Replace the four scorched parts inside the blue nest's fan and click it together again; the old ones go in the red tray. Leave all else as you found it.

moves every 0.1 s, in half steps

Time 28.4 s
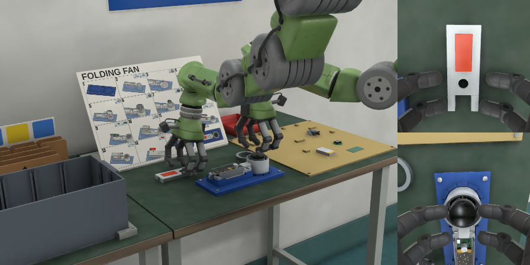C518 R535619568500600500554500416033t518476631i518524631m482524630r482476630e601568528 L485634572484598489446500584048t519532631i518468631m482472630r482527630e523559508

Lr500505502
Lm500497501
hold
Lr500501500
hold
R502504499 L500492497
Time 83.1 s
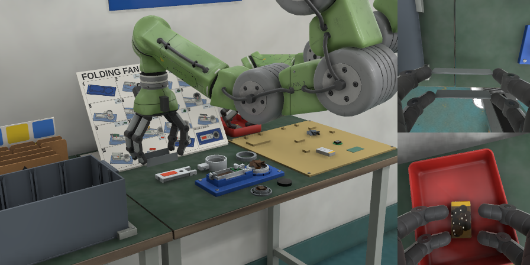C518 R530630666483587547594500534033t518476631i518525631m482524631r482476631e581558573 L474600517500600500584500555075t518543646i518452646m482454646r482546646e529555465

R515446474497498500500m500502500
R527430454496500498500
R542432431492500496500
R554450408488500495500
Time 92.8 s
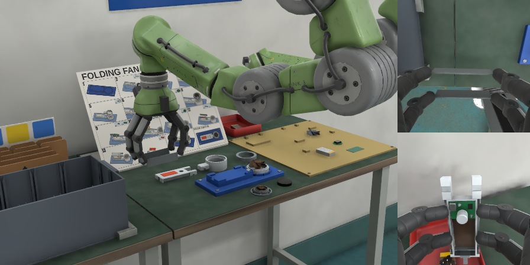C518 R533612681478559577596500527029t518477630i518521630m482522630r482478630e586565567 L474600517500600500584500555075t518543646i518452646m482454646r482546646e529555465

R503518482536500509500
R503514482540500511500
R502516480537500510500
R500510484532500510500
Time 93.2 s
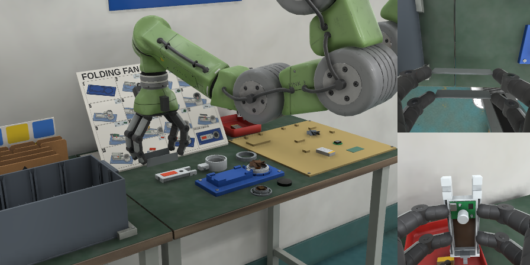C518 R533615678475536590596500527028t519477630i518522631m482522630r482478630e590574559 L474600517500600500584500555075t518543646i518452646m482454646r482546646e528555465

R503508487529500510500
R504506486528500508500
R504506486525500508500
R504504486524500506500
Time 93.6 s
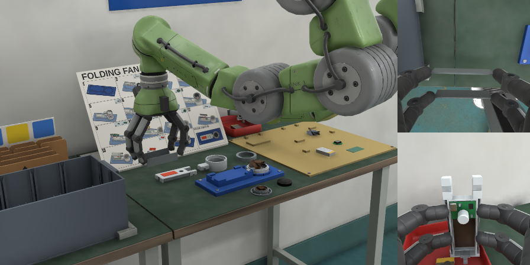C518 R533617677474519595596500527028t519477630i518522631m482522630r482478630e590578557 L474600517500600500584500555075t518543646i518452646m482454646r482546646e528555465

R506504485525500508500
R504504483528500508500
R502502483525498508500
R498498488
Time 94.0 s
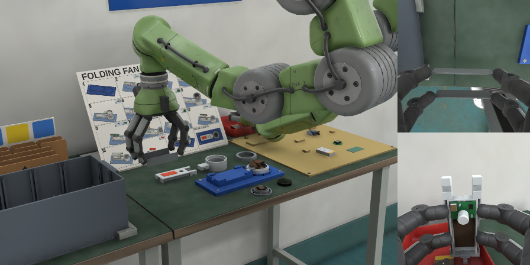C518 R534618674473499596596500527028t519477630i518522631m482522630r482478630e587575560 L474600517500600500584500555075t518543646i518452646m482454646r482546646e528555465

hold
R500496497502500499500
R503494500496500498500
R502490509485502494500
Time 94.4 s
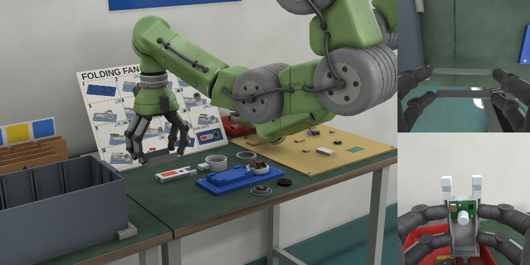C518 R534618673473498596596500527028t519477630i518522631m482522630r482478630e587575560 L474600517500600500584500555075t518543646i518452646m482454646r482546646e529555465

R500488513475502492500
R497486513472500492500
R496488508474498493500
R496488508475500495500
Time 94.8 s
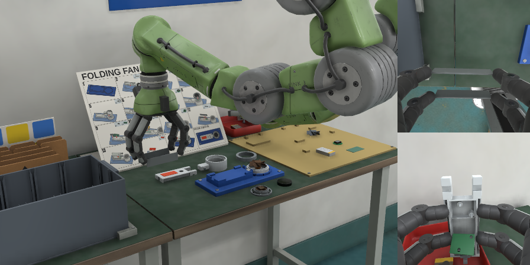C518 R534617676474515595596500526028t519477630i518522631m482522630r482478630e590579556 L474600517500600500584500555075t518543646i518452646m482454646r482546646e528555465

R498490507478500495500t499502500i499495498m499495498r499505498
R499490508476500494500
R500486513470500492500
R497482515460500489500e486478533
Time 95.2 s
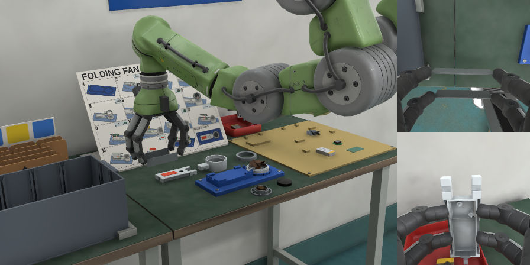C518 R534615679476535590597500526029t518477630i518521630m482522630r482478630e590577558 L474600517500600500584500555075t518543646i518452646m482454646r482546646e528555465

R495482512457498489500e481470542
R493482511459498488500e479462549
R496484508468498490500e481462542
R500490503483498496500e489478525
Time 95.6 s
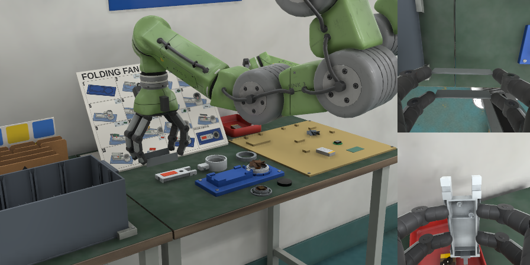C518 R532612681478560577596500527029t518477630i518521630m482522630r482478630e586571566 L474600517500600500584500555075t518543646i518452646m482454646r482546646e528555465

Re496490511
hold
hold
hold
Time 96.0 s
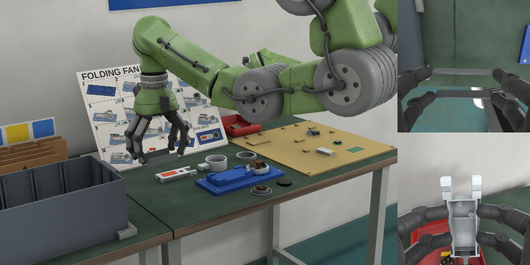C518 R533612681478562576596501527029t518477630i518521630m482522630r482478630e586570567 L474600517500600500584500555075t518543646i518452646m482454646r482546646e529555465

hold
R500498497
hold
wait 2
R506494476496504501500i499495498m499495498r499505499
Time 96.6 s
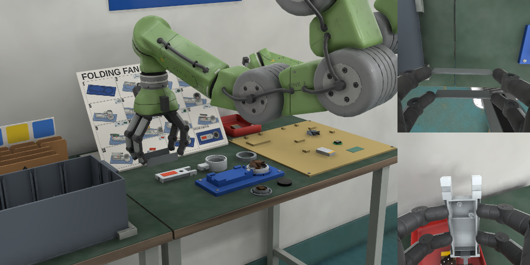C518 R533612681478562576596501527029t518477630i518521630m482522630r482478630e586570567 L474600517500600500584500555075t518543646i518452646m482454646r482546646e528555465

R512490451491510502500i499495498m499495498r499505499
R517486421488516505500i499495498m499495498r499505498
R522480398484520506500i499496498m499495498r499505498
R526478382480524507500i499496498m499495498r499505498
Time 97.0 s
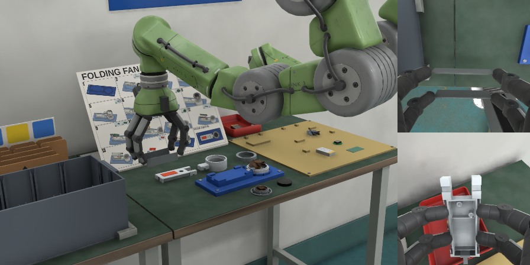C518 R536610666484567572598505517029t518477630i518521630m482522630r482478630e589577557 L474600517500600500584500555075t518543646i518452646m482454646r482546646e528555465

R525478377480526507500i499496498m499495498r499505498
R526480375480526507500i499496498m499495498r499505497
R527478373478526508500i499496498m499495498r499505497
R528478375478526508500i499496498m499495498r499505498
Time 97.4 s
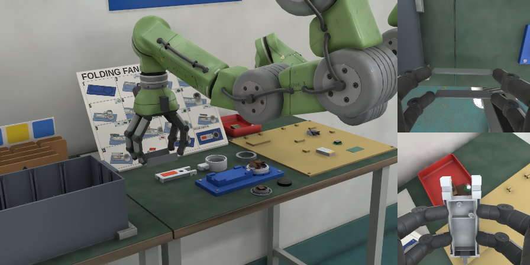C518 R542606640492576564599512498029t518477630i518521630m482522630r482478630e594582544 L474600517501600500584500555075t518543646i518452646m482454646r482546646e528555465

R526480375477528506500i498496498m498495498r499505498
R516486372475530508500t501503498i498496498m498495498r498505498
R501494374472532507500i498496498m498495498r498505498
R477508379471534509500i498496499m498496499r498504499
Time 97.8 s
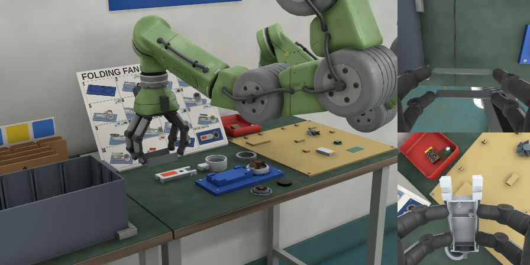C518 R545604611499587549595517473028t519477630i518521630m482521629r482478629e598583535 L474600517500600500584500555075t518543646i518452646m482454646r482546646e528555466

R454520385468538511500t500503499i498496499m498497499r498504499
R441528388465540511500i498495499m498497499r498504499
R440528391465540511500i498495499m498497499r498504499
R441528388466538513500i498495498m498497498r498504498
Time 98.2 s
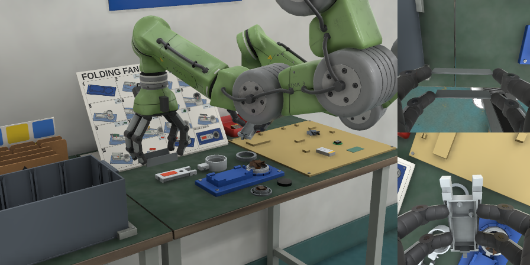C518 R533610587503596528582514444028t519477630i518522630m482521630r482479630e592581534 L474600517500600500584500555075t518543646i518452646m482454646r482546646e528555466

R442528390466538513500i498495498m498497498r498504498
R442528390466538513500i498495498m498497499r498504498
R443532391468538511500i498495498m498497499r498504498e478500492
R449542402471534512500i498495498m498497499r498504499e488504489
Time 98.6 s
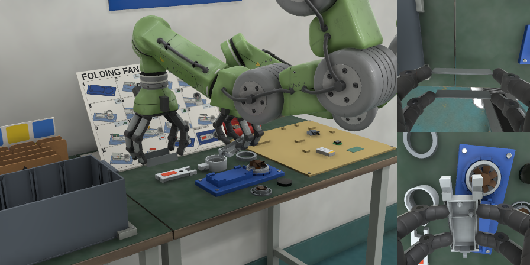C518 R521616564499600506562505422028t519477630i518521630m482521630r482479630e588581532 L474600517500600500584500555075t518543646i518452646m482454646r482546646e528555465

R459552420475528511500i498495498m498497499r498504499
R476554452484518506500i498495498m498497499r498504499
R492546481i498495498m498497499r498504498
R499528496i498495498m498497499r498504498
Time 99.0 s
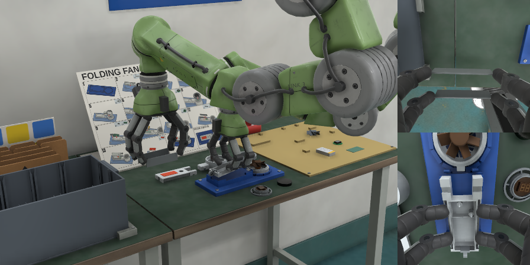C518 R516626555497600497554500416028t519477630i518521630m482521630r482479630e588583530 L474600517500600500584500555075t518543646i518452646m482454646r482546646e528555466

Ri498495498m498497499r498504498
Ri498495498m498497499r498504498
Ri498495498m498497499r498504498
R503500500i498495498m498497499r498504498
Ri498495498m498497499r498504498
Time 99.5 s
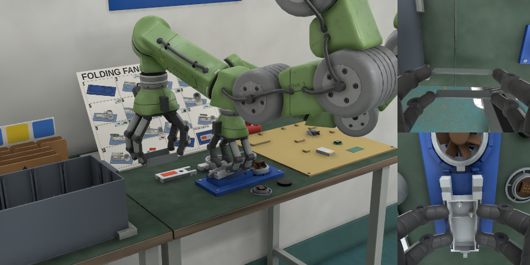C518 R516627555496600497554500416028t519477630i518521630m482521630r482479630e588584530 L474600517500600500584500555075t518543646i518452646m482454646r482546646e528555466

R503500500498500504500i498495498m498497499r498504499
R504502502495502512500i498495498m498497499r498504499
R504506502495504512500i498495498m498497499r498504499
R504506502496502508500i498495498m498497499r498504498
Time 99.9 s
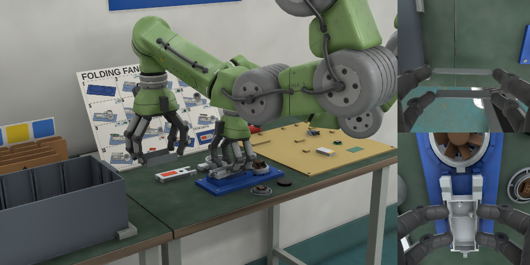C518 R516628556491599495553500415028t519477630i518521630m482521630r482479630e591585530 L474600517501600500584500555075t518543646i518452646m482454646r482546646e528555465

R503504500i498495498m498497499r498504498
R502504499500500500500i498495498m498497499r498504498
R502504499i498495498m498497499r498504498
R500504500i498495498m498497499r498504498
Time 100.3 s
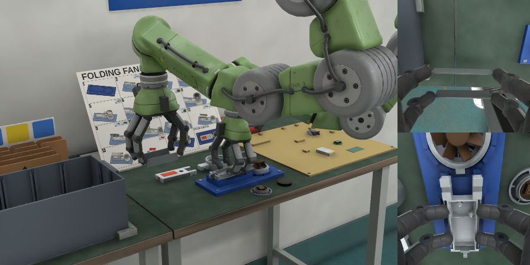C518 R516629556489599494553500415028t519477630i518521630m482521630r482479630e592585530 L474600517500600500584500555075t518543646i518452646m482454646r482546646e528555466

R502504499i498495498m498497499r498504498
R502504499i498495499m498496499r498504499
R503504500i498495498m498496499r498504499
R503504500i498495498m498496499r498504499
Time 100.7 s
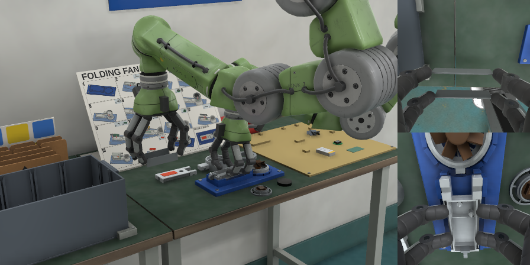C518 R516630555489599494553501415028t519477630i518521630m482521630r482479629e592585530 L474600517500600500584500555075t518543646i518452646m482454646r482546646e528555466

Ri498495498m498496499r498504499
Ri498495498m498496499r498504499
Ri498495498m498496499r498504499
R502500499500500500500i498495498m498496499r498504499
Ri498495498m498496499r498504499
Ri498495498m498497499r498504499
R503498500i498495498m498497499r498504499
R502498499i498495498m498497499r498504499
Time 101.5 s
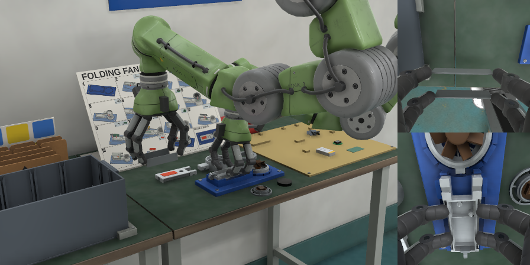C518 R516630555489599494553501415028t519477630i518521630m482521630r482479630e592586530 L474600517501600500584500555075t518543646i518452646m482454646r482546646e528555466

Ri498495498m498497499r498504499
Ri498495498m498497499r498504499
Ri498495498m498497499r498504499
Rt500502499i499497498m499498499r499503499
Rt500501500i500499500m500499500r500501500
Rt500499500i500501500m500501500r500499500
Rt500498500i500501500m500502500r500498500
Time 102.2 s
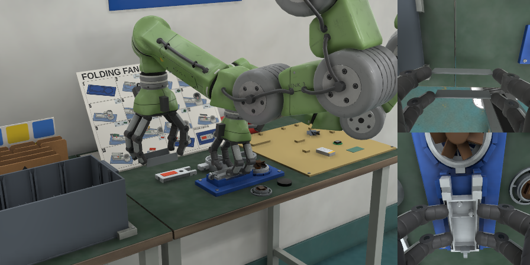C518 R516630555489599494553501415030t519476631i518522631m482521630r482479630e592585530 L474600517500600500584500555075t518543646i518452646m482454646r482546646e528555466

Rt500498500i500502500m500503500r500497500
Rt500497500i500503500m500503500r500497500
Ri500504500m500503500r500497500
Ri500503500m500503500r500497500
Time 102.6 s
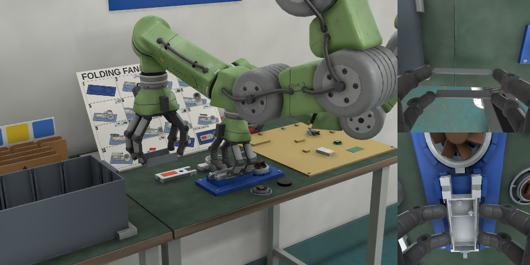C518 R516630555489599494553500415036t519473630i518525631m482524630r482475630e592585530 L474600517500600500584500555075t518543646i518452646m482454646r482546646e528555466

hold
Rm500502501r500499501
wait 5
R503500500
hold
hold
R503496500r500499500
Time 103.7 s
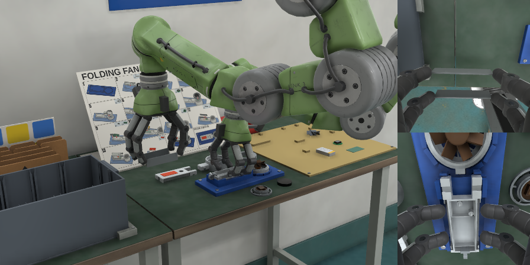C518 R516630556489599494553500415038t519473630i518527631m482527631r482473631e592586530 L474600517500600500584500555075t518543646i518452646m482454646r482546646e528555466

R503480500t500495501i500506501m500506501r500494501
R504460505502498499500t500492506i500511508m500511508r500488508
R515442524505490496500t500487513i500516516m500516516r500484516
R530436548509480492500t499484514i500518514m500518514r500482514
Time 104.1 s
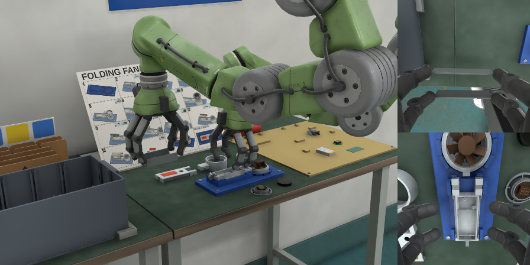C518 R517623558490599495555501416057t519464637i518538639m482538639r482462639e590584531 L474600517501600500584500555075t518543646i518452646m482454646r482546646e528555466

R543446573514470488500t499482509i500517507m500517507r500483507
R553460591517464486500t500482504i500517502m500516502r500484502
R558470598517460483500t500481501i500517500m500517500r500483500
R558472598520460483500t500481500i500518500m500518500r500482500
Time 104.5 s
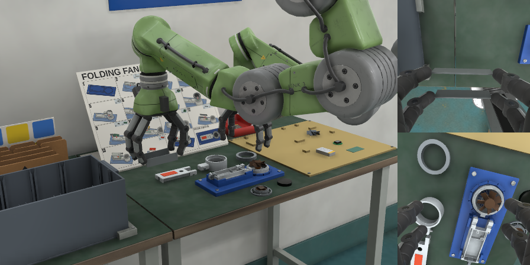C518 R527614575499600504574504432102t518441647i518560647m482559647r482441647e590579535 L474600517501600500584500555075t518543646i518452646m482454646r482546646e528555466

R558472598520460483500t500485500i500514500m500515500r500485500
R559472599520460483500i500509500
R559472599520458483500m500503500r500497500
R558472598520458483500
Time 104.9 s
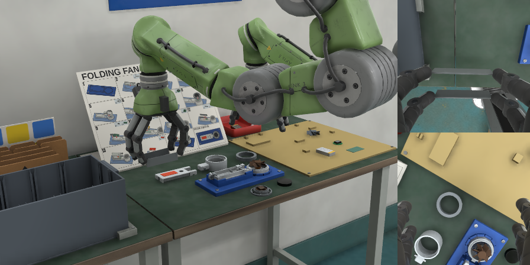C518 R541607599507598520592502461126t518426647i518574647m482574647r482426647e591575539 L474600517501600500584500555075t518543646i518452646m482454646r482546646e528555465

R556474599521460485500
R553478601521460485500
R540490604520464486500
R524502610518468487500
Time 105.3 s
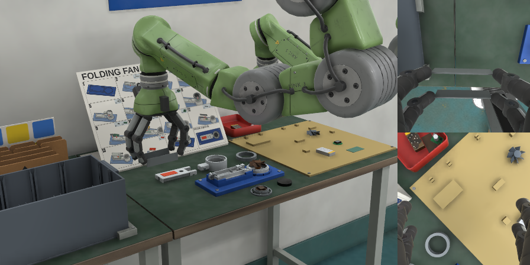C518 R550604621509593535599495487126t518426647i518574647m482574647r482426647e592574544 L474600517500600500584500555075t518543646i518452646m482454646r482546646e528555465

R510514614517470489500
R502520615517470489500
R501524614515472490500
R500524612514472491500
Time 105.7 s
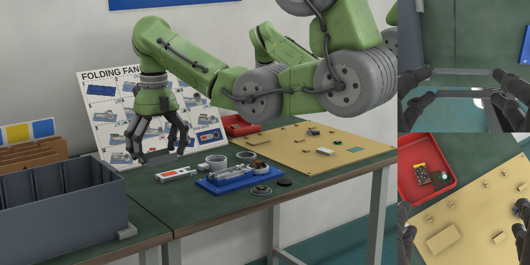C518 R551608645509589545599487506126t518426647i518574647m482574647r482426647e589572555 L474600517500600500584500555075t518543646i518452646m482454646r482546646e528555465

R499528608515474493500
R497532596513476494500e490472545 Le498502501
R493538563510486497500
R493536532506494501500
